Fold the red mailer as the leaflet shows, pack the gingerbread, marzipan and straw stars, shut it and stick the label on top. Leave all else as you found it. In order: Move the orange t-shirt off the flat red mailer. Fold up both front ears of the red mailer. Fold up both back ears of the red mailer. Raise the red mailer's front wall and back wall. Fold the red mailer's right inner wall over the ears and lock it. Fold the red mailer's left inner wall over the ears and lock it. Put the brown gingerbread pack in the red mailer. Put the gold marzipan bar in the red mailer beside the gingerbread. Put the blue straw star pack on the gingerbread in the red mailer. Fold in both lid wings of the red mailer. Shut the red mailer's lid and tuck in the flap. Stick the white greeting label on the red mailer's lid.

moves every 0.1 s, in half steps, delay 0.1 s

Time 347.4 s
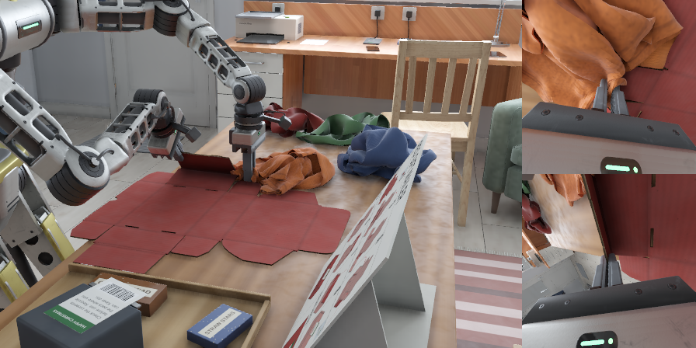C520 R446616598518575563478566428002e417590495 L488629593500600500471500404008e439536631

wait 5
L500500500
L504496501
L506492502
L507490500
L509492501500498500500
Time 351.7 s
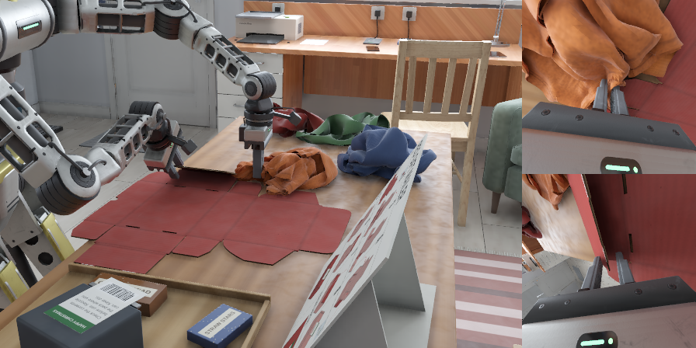C520 R445623593518580558477560424026e414593492 L493627594499600500482500402008e440538628

R498510492462500511500
R498512492462500511500
R497512493463500512500
R497514493463500512503
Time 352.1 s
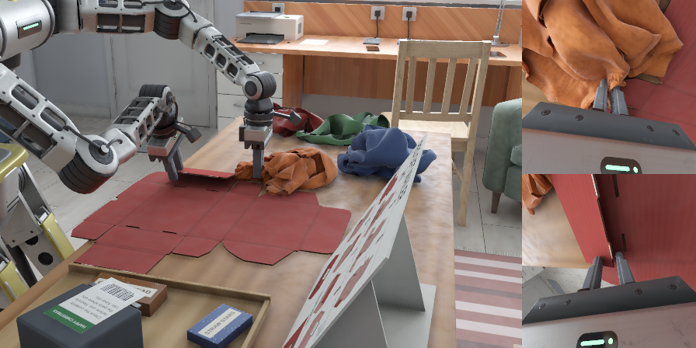C520 R445625591511593534473536411026e420587502 L493627594499600500482500402008e440538628

R497514493465500510500
R499514494467500510500
R498516496476500508500
R499516497487500506500
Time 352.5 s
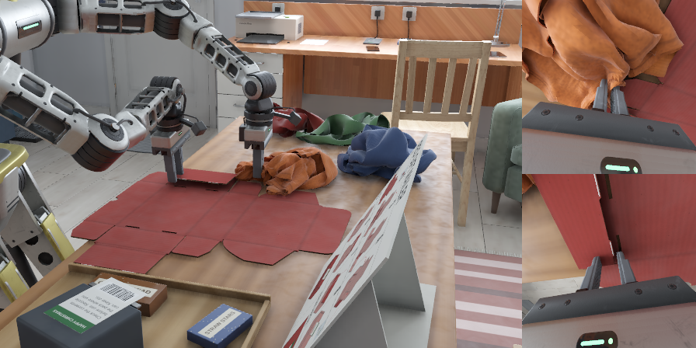C520 R444627590504599511471512405029e422581514 L493627594499600500482500402008e440538628

R499516497493500503500
R499516497
hold
hold
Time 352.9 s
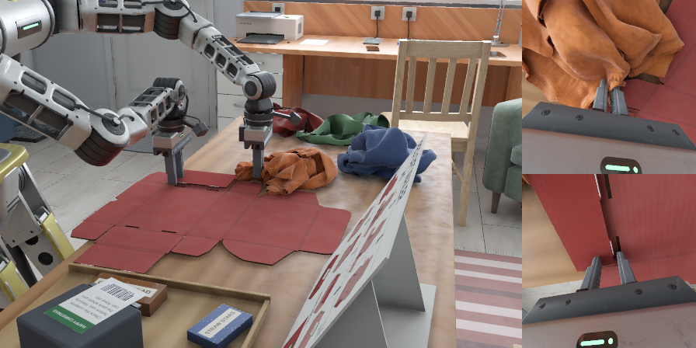C520 R444629590503600507471508405029e422579517 L493627594499600500482500402008e440538628

hold
R499514497
R499518497
R499518497
R498520496
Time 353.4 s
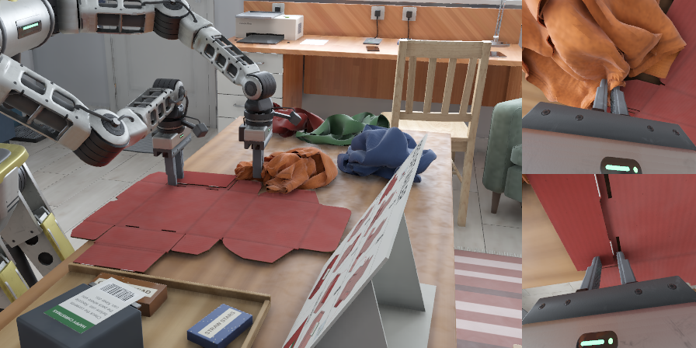C520 R444629590503600507471508405029e422580517 L493627594499600500482500402008e440538628

hold
R498520496
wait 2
R498522496
hold
R498524496
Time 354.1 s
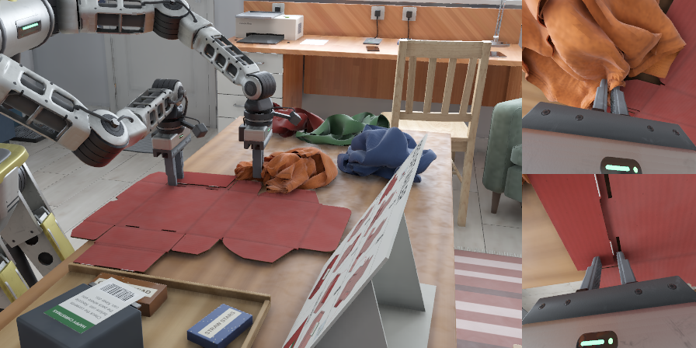C520 R444629590504600508471508405029e422580517 L493627594499600500482500402008e440538628

R498526496
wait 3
L504500501
L509500501500498500500
L511502502500496500500
L513500502500494500500
L516500501
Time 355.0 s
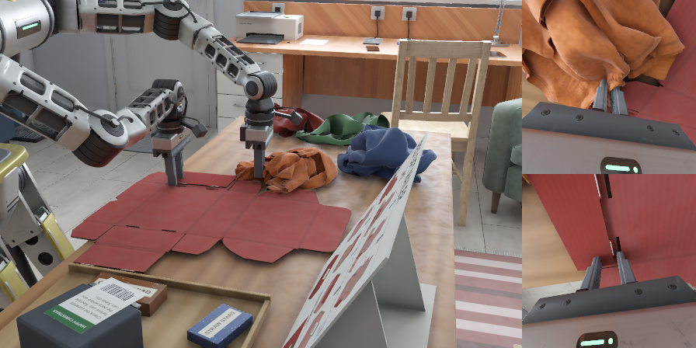C520 R444629590504600508471508405029e422580517 L494627594499600500483500401008e440539628

L516500501500496500500
L515500503500496500500
L515498503498494499500
L518498502
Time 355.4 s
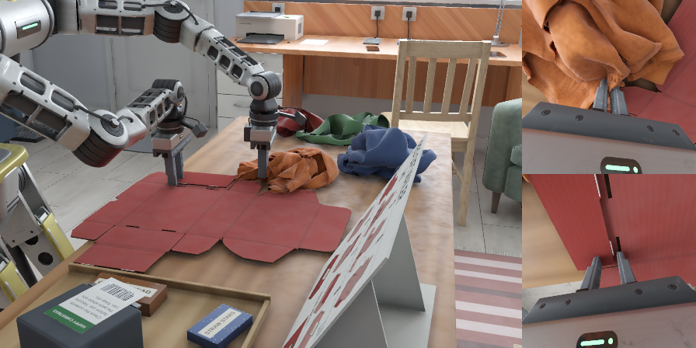C520 R444629590504600508471508405029e422580517 L496627594499600500487500401008e441540626

L519498503501496498500
L519498503501496498500
L519498503499494497500
L522496503499494497500
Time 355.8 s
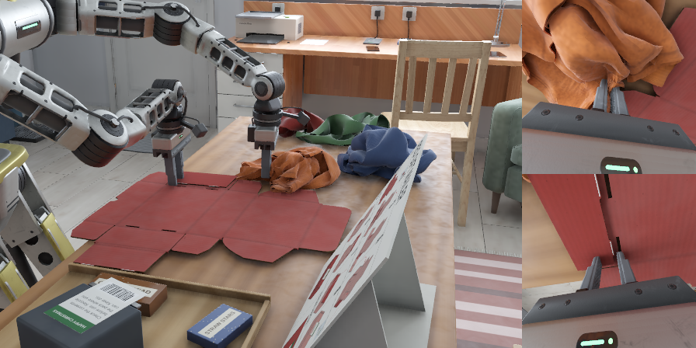C520 R444629590504600508471509405029e422580517 L498627594498600500490500401008e441542624

L524496504
L524496504501496496500
L524496504501494496500
L527494503501494496500
